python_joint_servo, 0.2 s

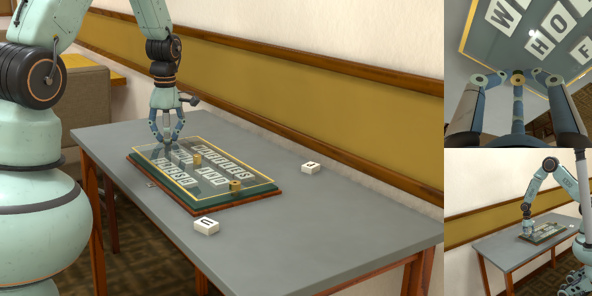R joints -14 26 117 -6 28 -151, 394 107 49, 0 -1 -100, -99 16 0, 23, tips 0 -20 147, 17 9 148, -17 10 147. Torso joints 240. Base. Camera -435 -941 498, 66 67 -34, 71 -71 0
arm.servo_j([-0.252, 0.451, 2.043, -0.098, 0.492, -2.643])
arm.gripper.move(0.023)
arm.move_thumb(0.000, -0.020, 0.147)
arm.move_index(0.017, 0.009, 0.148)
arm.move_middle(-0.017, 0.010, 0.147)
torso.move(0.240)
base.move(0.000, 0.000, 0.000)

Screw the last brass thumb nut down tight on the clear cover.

arm.servo_j([-0.249, 0.450, 2.044, -0.086, 0.490, -2.142])
arm.gripper.move(0.007)
arm.move_thumb(0.000, -0.017, 0.147)
arm.move_index(0.013, 0.007, 0.146)
arm.move_middle(-0.013, 0.008, 0.147)
